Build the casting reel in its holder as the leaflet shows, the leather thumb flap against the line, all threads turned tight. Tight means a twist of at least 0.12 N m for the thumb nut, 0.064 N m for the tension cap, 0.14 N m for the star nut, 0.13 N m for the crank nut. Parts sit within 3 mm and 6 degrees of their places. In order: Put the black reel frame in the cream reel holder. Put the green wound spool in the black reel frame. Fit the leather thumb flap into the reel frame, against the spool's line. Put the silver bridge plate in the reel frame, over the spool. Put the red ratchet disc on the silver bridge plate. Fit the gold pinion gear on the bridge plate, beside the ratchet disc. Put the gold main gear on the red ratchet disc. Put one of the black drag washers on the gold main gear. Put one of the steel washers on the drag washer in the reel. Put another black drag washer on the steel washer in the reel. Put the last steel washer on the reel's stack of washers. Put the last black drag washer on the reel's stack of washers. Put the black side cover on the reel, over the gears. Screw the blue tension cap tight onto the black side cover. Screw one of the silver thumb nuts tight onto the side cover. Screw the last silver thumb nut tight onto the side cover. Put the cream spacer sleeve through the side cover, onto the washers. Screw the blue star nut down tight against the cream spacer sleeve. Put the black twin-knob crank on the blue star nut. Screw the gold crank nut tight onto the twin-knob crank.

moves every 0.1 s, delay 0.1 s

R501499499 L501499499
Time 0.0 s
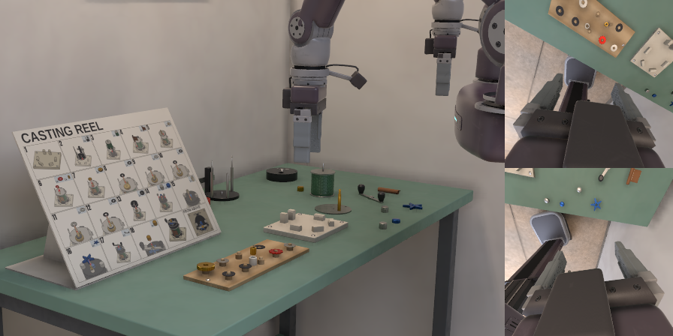C512 R611552704500600501525499597094e617444655 L527571602500600501525499597094e557460568

L501500494
L500501488
L499503475
L497505460
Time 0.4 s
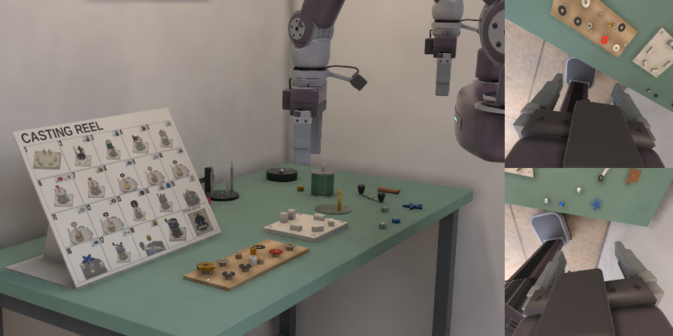C512 R612552704500600501526499597094e617444655 L527572599500600500525500597094e556459568

L497507447
L496508439
L496509435
L496509434
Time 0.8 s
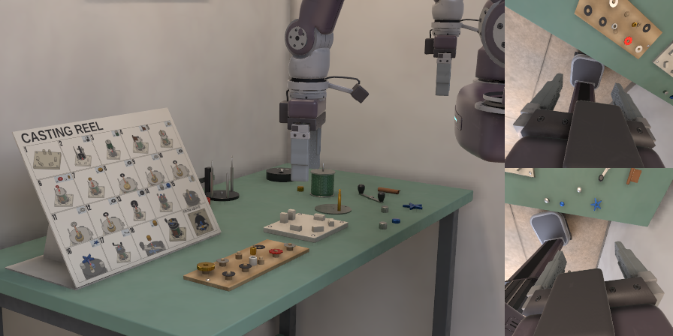C512 R612552704500600501526499597094e617444655 L524575577500600501525499597094e552456558

L495509434
L495509434
L496509436
L496509441
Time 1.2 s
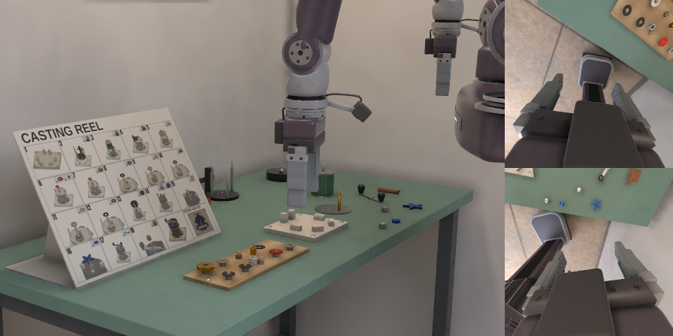C512 R612552704500600501526499597094e617445655 L522579550500600501525499597094e546456543

L497508449
L497506458
L498504470
L499502480
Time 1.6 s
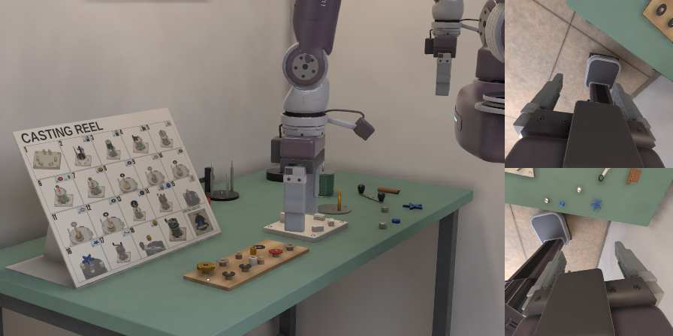C512 R612552704500600501526499597094e617445656 L520582531500600501525499597094e541458529

L500500489
L500500495
hold
hold
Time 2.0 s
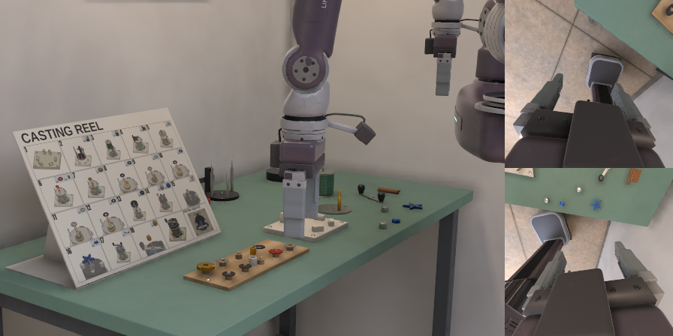C512 R612552704500600501526499597094e617445656 L520583527500600500525500597094e540458526

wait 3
L501499499
hold
L501499498
hold
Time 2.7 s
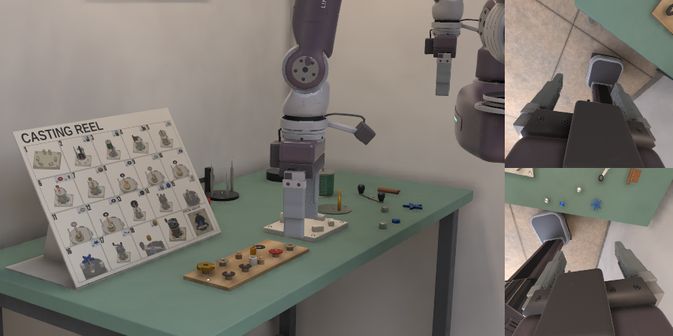C512 R612552704500600501526499597094e617445656 L520583527500600500525500597094e540458526

hold
B501499500
B505496500
B514490500
B524482500
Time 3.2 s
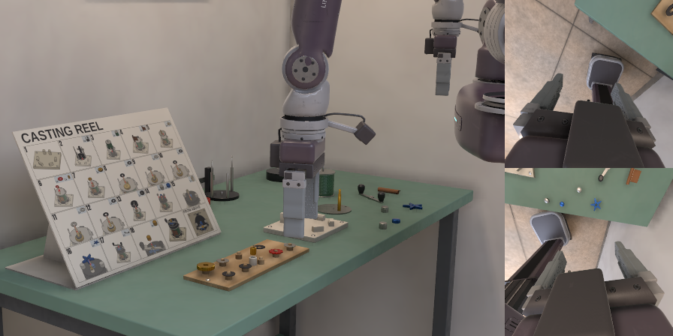C512 R611552704500600501526499597094e616445656 L520583527500600500525500597094e540458526

B533475499
B540469499
B546464499
B551460500
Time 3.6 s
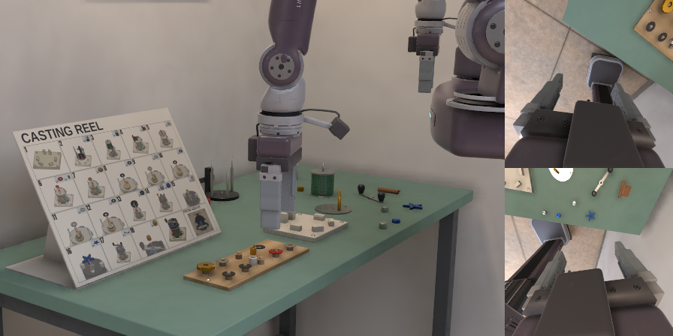C512 R602552716500600501526499597094e607445669 L510583539500600500525500597094e530458539

R500500500 L500499501 B553459499
B554459499
B554459499
B550462500
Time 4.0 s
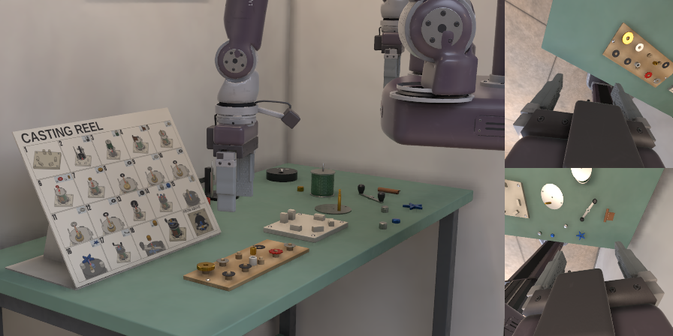C512 R585552739500600501526499597094e590445691 L493582562500600500526500597094e513458561

B546465499
B539470499
B532475499
B523482500
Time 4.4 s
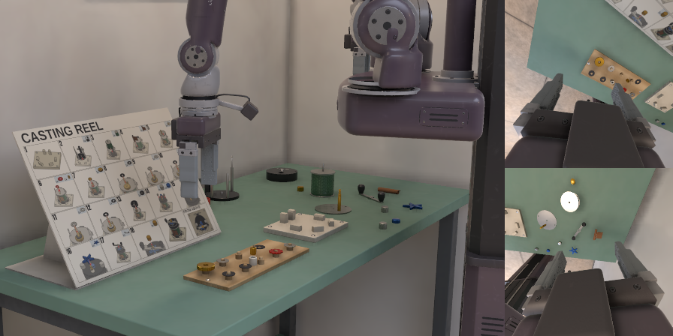C512 R570552759500600500526500597094e576444710 L477583582500600500526500597094e498458581

B514490500
hold
hold
hold
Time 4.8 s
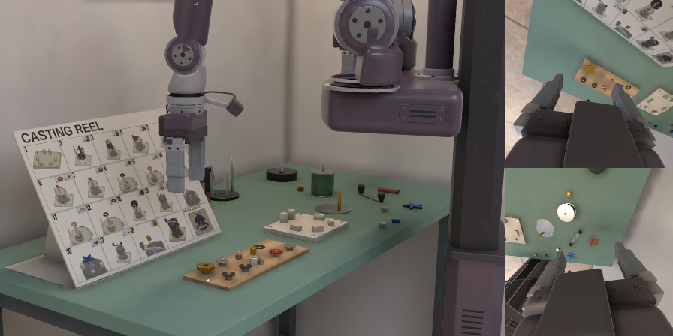C512 R565552765500600500526499597094e571444716 L472583589500600500526500597094e493458587

hold
hold
hold
hold
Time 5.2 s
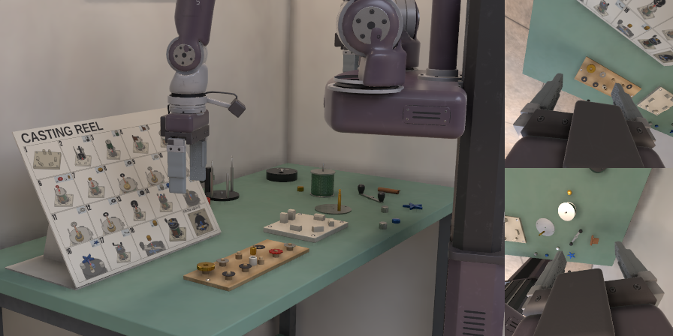C512 R565552764500600501526499597094e570445716 L473582588500600500526500597094e493458587

hold
hold
R496501497500501500460
R489505496500501500460
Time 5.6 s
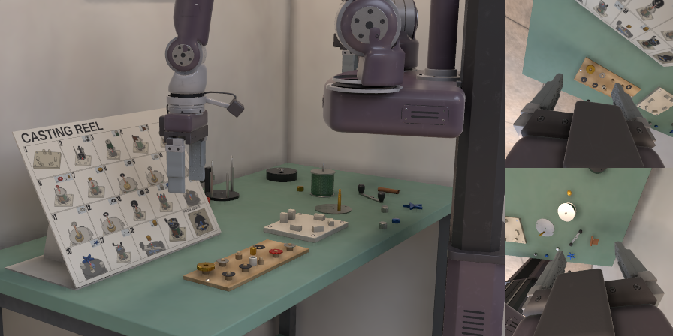C512 R565552765500600501526499597094e570445717 L473583588500600500526500597094e493458587

R476510494500502500460
R465514492500504500481
R455519489500506500500
R450522488500506500500
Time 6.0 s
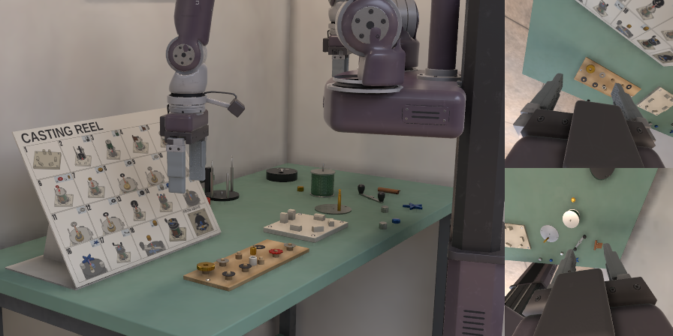C512 R556556763501600500530499596054e565446718 L473582588500600500526500597094e493458587

R447523487500506501500
R447523487500506501500
R446523486501506501500
R446523486501506501500
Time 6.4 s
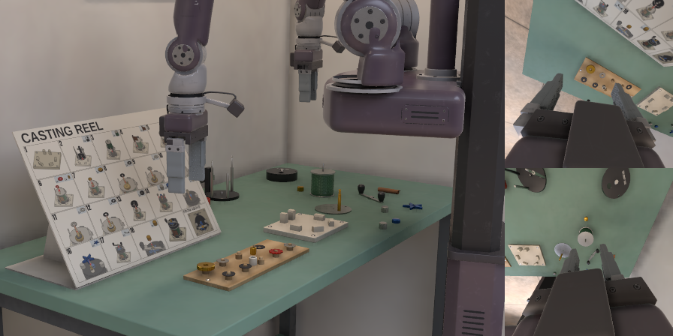C512 R534566758501600500538499593042e552453721 L472583588500600500526500597094e493458587

R447523487500507501500
R447523487500507501500
R446523487500506502500
R446523487500506502500
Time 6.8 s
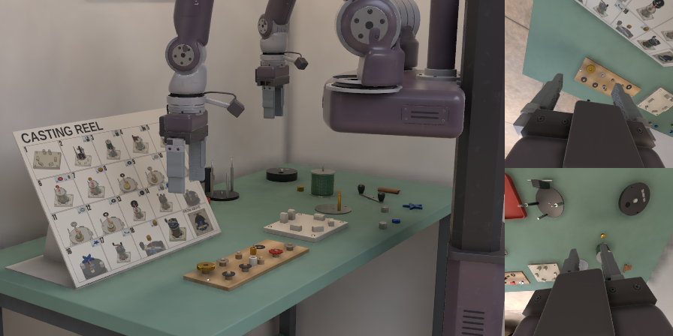C512 R511576753501600500547499588042e537462722 L472583588500600500526500597094e493458587

R446523487500506501500
R447523487500506501500
R452522489500506501500
R458521490500505501500
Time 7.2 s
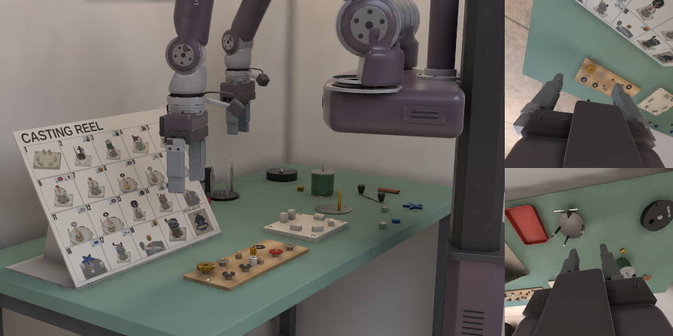C512 R489586748501600500554499584042e522475720 L472583588500600500526500597094e493458587

R469520492501503502500
R479519495501502502500
R489515498500502501500
R496510499
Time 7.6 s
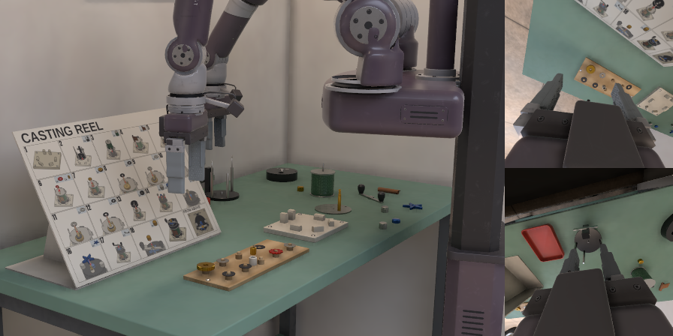C512 R475595745501600500559499581042e514486718 L472583588500600500526500597094e493458587

R500505499
hold
hold
hold
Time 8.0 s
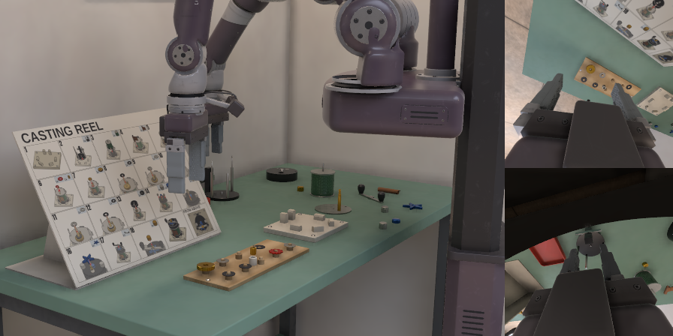C512 R474598745500600500559500580042e513490718 L473583588500600500526500597094e493458587

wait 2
R502498500
hold
R501498499
hold
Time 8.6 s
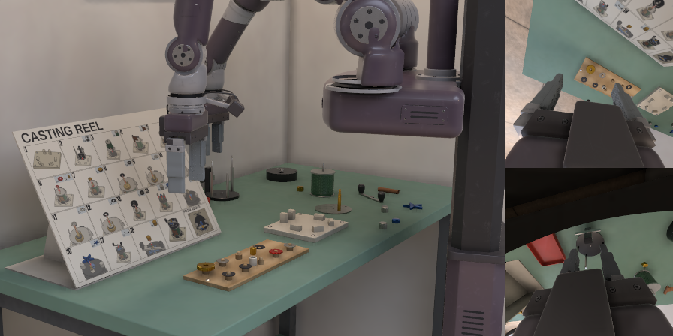C512 R474598745500600500559500580042e513489718 L473583588500600500526500597094e493458587

hold
hold
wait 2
R499503502500501500500
R497509503500503500500
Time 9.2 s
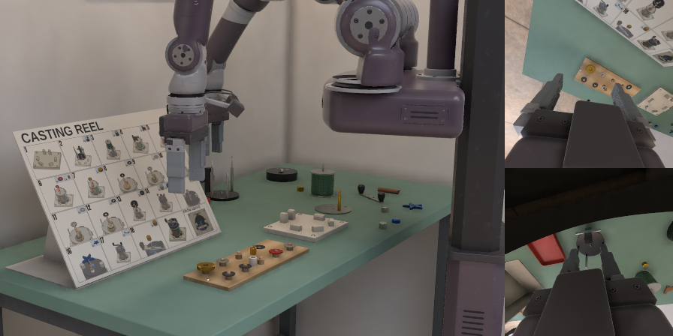C512 R474598745500600500560500580042e513489718 L473583588500600500526500597094e493458587

R497518503
R498525502
R500525500
R501521499501501501500
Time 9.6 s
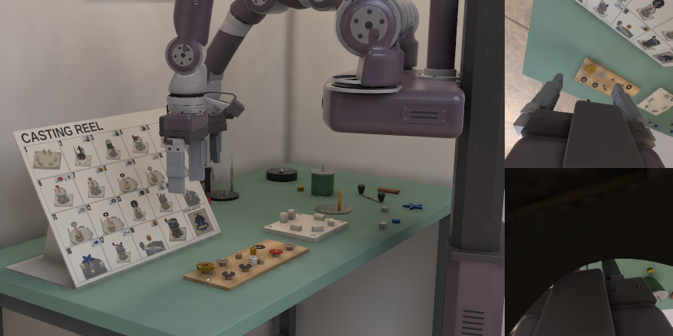C512 R472606746501600500562500579042e512497719 L472583588500600500526500597094e493458587

R501514499
R502509499
hold
hold
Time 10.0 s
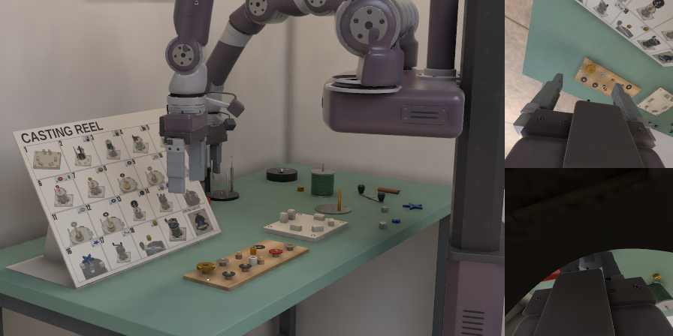C512 R472612746500600500562500578042e511502720 L473583588500600500526500597094e493458587

R500499500
R500499499500500500472
R501499499
hold
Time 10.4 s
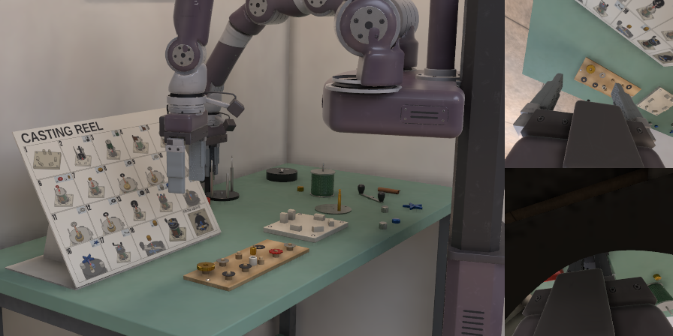C512 R472612746500600500562500578018e511503720 L473583588500600500526500597094e493458587

R501499500500500500494
hold
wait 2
R501494499
R502487499
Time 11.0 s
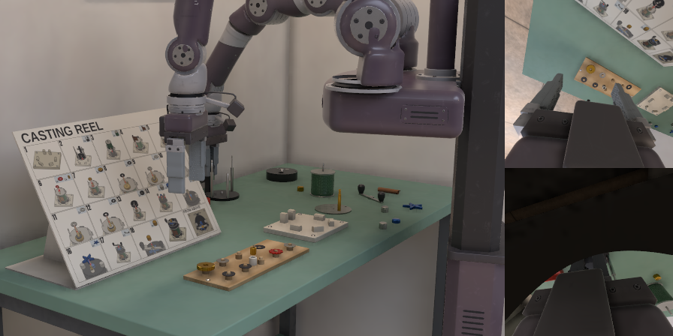C512 R472612746500600500562500578018e511503720 L473583588500600500526500597094e493458587

R504478499
R509469498
R516460496
R522453494
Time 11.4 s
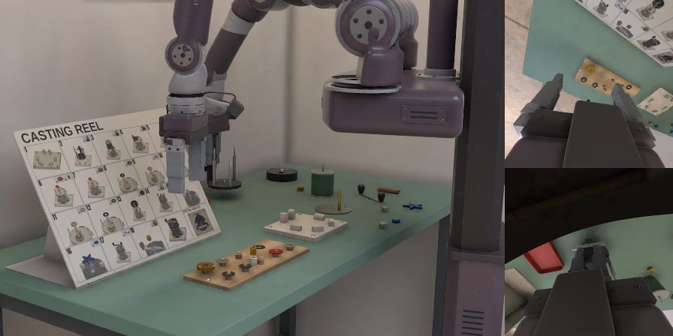C512 R474603746499600501562500578018e512495719 L472583588500600500526500597094e493458587

R526450494
R528450494
R526454494
R523460494
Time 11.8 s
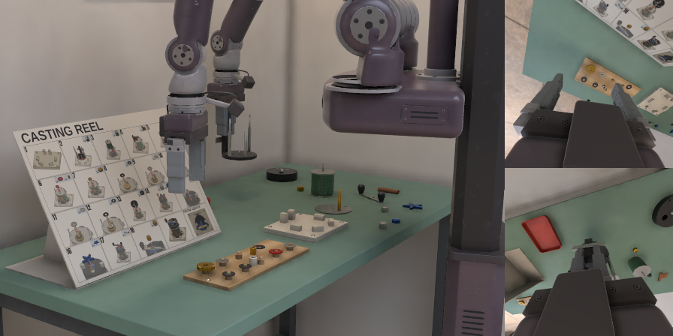C512 R485583743499600501562500578018e520474717 L473583588500600500526500597094e493458587

R518467496
R514474497
R510482497
R507489498
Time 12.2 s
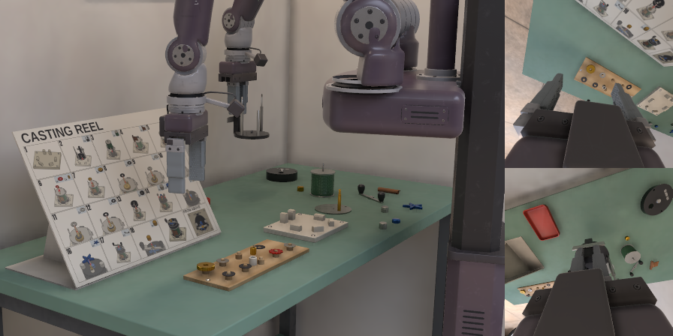C512 R492570742500600501562500578018e528462713 L473583588500600500526500597094e493458587

R504494499
hold
hold
hold
B497499496
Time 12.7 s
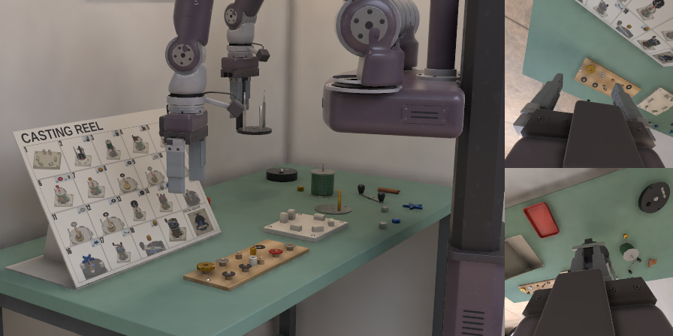C512 R493569742500600501562500578018e529460712 L472583588500600500526500597094e493458587

B488498483
B475495466
B464494450
B455492438
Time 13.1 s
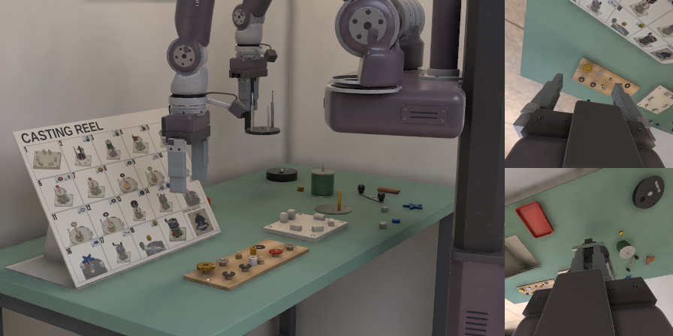C512 R501569745501600501566499575018e538459714 L474583593500600500530500595094e496458591

B451492433
B451492433
B457493441
B467494453
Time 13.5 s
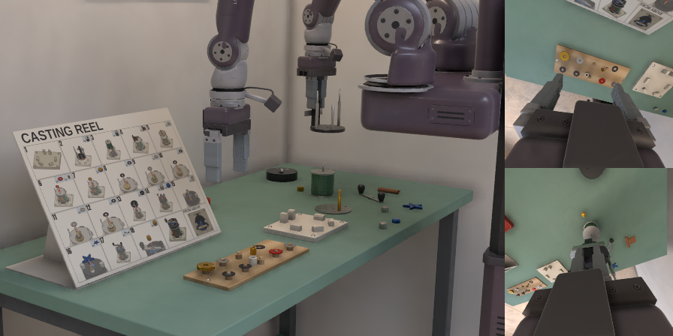C512 R547569754500600500579500562018e575459717 L492582610500600500547500588094e511458604

B479496469
B492499487
hold
hold
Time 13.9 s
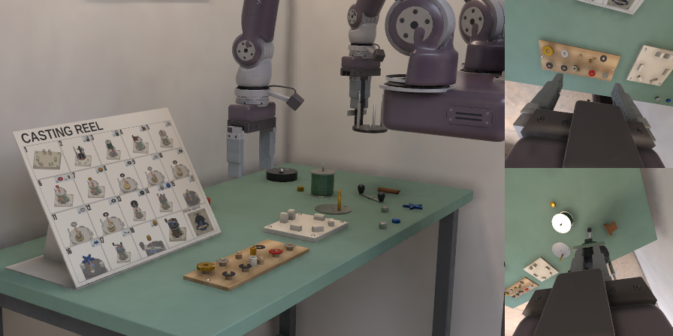C512 R570568755499600501584500554018e594460716 L501582617499600500556500583094e519458609

hold
hold
hold
hold
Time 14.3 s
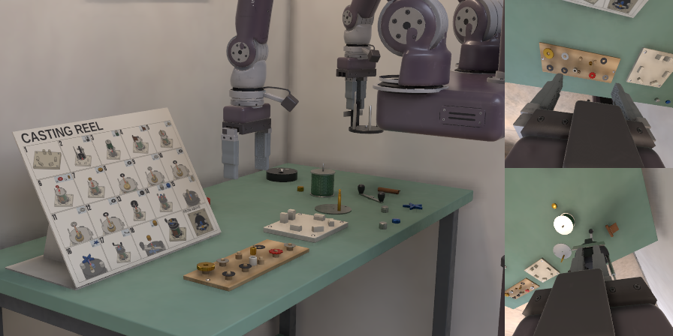C512 R568569756500600500584499554018e593460716 L499583617500600500556500583094e519458609

R500499499
hold
hold
hold
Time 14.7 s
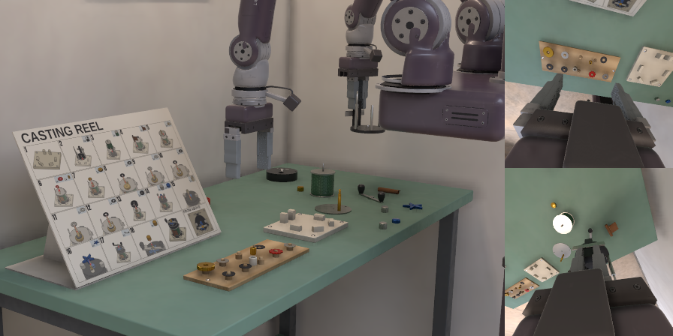C512 R568569755500600501584500554018e593460716 L500583617500600500556500583094e519458609

R502501499 L502501499
R502507499e500509500 L501507499e500509500
R501515499e500517500 L501516499e500517500
R500522499e499523500 L500523499e499524500
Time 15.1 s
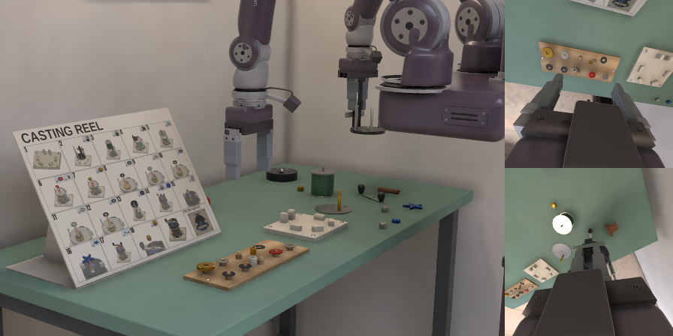C512 R569570755500600501584500554018e593461716 L500584617500600500556500583094e518459609

R500526499e498525502 L500527499e496527501
R500524499e499524501 L501525499e498525501
R501522499e499523501 L501523499e499524501
R501519499e500521500 L501519499e500521500
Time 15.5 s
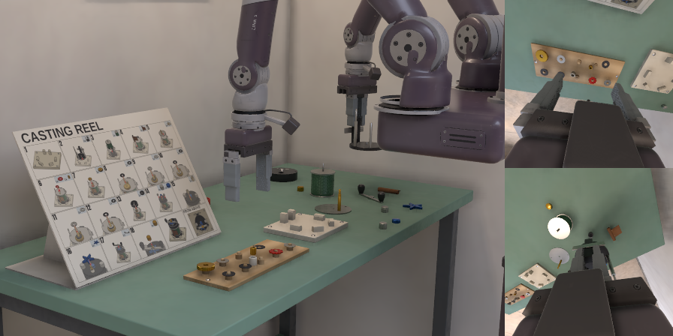C512 R568581755500600500584500554018e593471716 L500595617500600500556500583094e518470610

R501519499e500521500 L501520499e500521500
R500519499e500521500 L501520499e500521500
R501517498e500520499 L500518499e501519500
R501510499e501514497 L501511499e504513499
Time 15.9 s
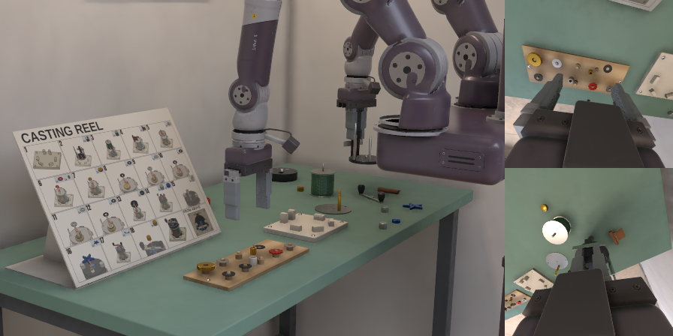C512 R568590755500600501584500554018e593480716 L500604617500600500556500583094e518479610

L501503499
hold
hold
hold
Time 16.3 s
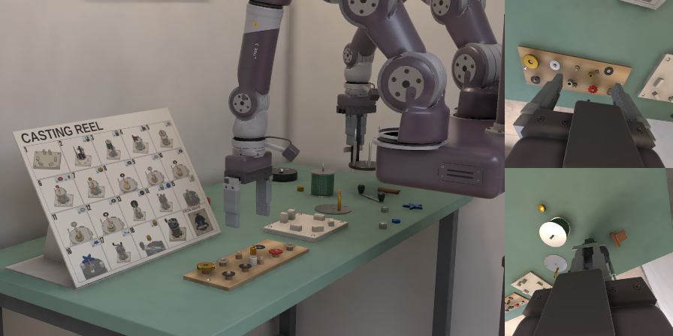C512 R568593755500600501584500554018e594484716 L500606617500600500556500583094e519482609

hold
R497499494500499500500
R494499486500498500500
R487500474500497500500
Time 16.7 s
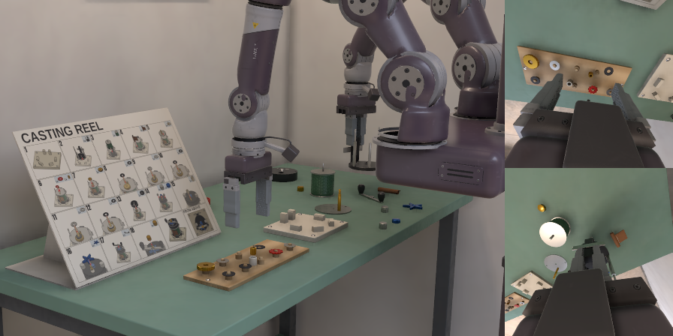C512 R568593755500600501584500554018e593484715 L500606617500600500556500583094e519482609

R481501464500495500500
R476501454499493500500
R473501448499492500500
R471501445499492500500
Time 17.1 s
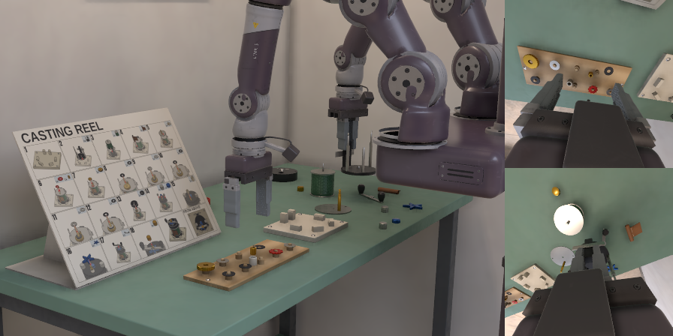C512 R560594741500600501580499560018e588481708 L500606617500600500556500583094e519482609

R471502444499492500500
R471502444499492500500
R472502445499492500500
R471502445499492500500
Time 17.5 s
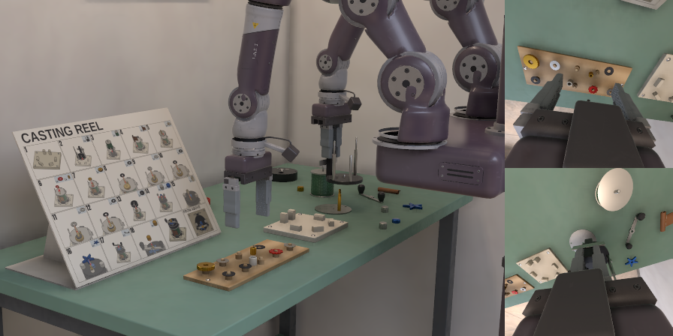C512 R548595719500600501573499568018e580480696 L500606617500600500556500583094e519482609

R471502446499492501500
R471502445499492501500
R472502446499492500500
R474503450499493500500
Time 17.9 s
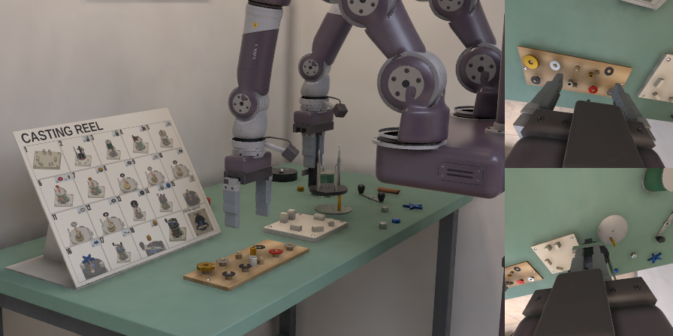C512 R535596696500600501565499576018e573481684 L500606617500600500556500583094e519482609

R477504456499494500500
R482508465499495501500
R487511475499496501500
R494512487
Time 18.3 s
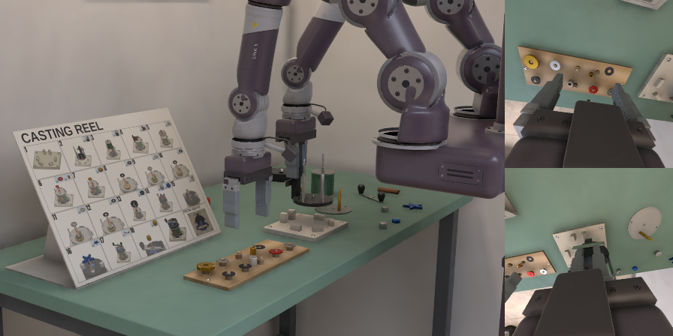C512 R525598678500600501558499582018e566485673 L499607617500600500556500583094e519482609

R498509496
R501505499
hold
hold
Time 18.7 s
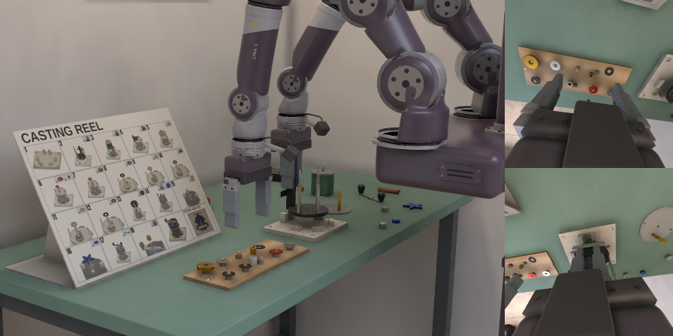C512 R523603674500600500556500583018e563488671 L499607617500600500556500583094e519482609

hold
hold
R501499501
hold
R502499501
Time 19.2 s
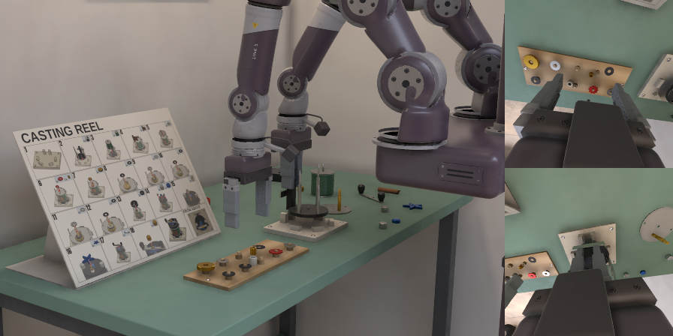C512 R523603674500600500556500583018e563488671 L499607617500600500556500583094e519482609

hold
hold
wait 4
R500499498
R500499496
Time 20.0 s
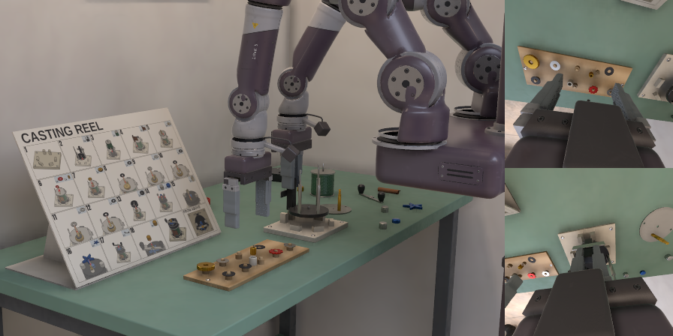C512 R523603674500600500556500583018e563488671 L500607617500600500556500583094e519482609

R500502497
R501507499
R501511500
R501513500
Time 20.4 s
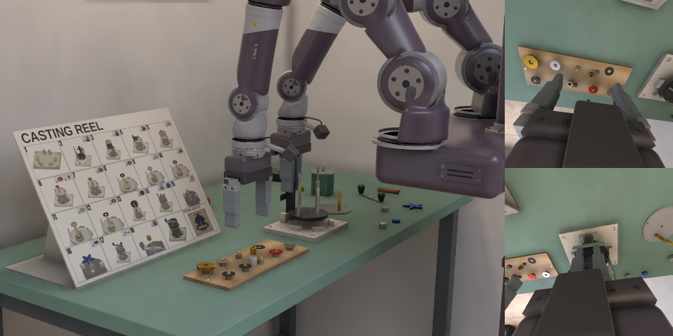C512 R523605673500600500556500583018e562490671 L500607617500600500556500583094e519482609

R501510500
R502507500
R502503500
hold
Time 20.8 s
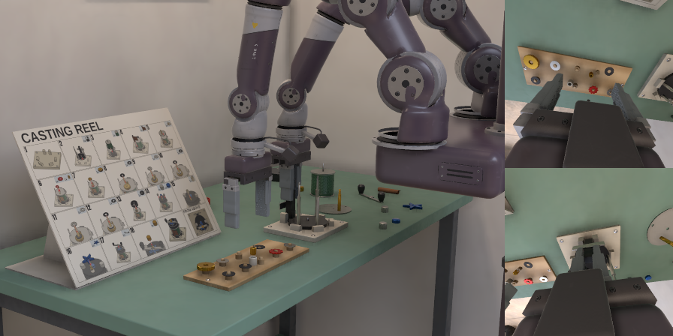C512 R523609673500600500556500583018e560493671 L499607617500600500556500583094e519482609

hold
R501500500501500500519
hold
R501499500500500500500
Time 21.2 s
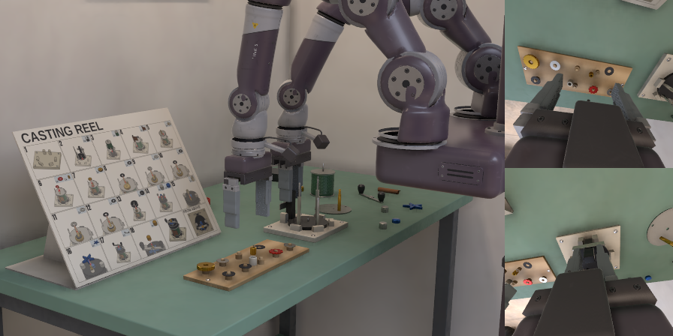C512 R523609673500600501556500583037e560493671 L500607617500600500556500583094e519482609

hold
R501496500
R501491500
R502482504500500500494
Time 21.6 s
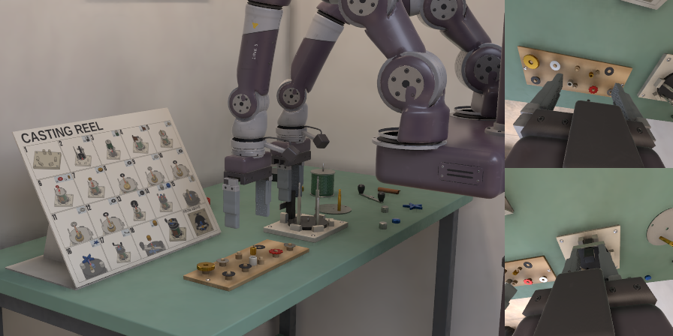C512 R523609673500600500556500583037e560493671 L499607617500600500556500583094e519482609

R505473510
R509471523
R513474539
R516480551
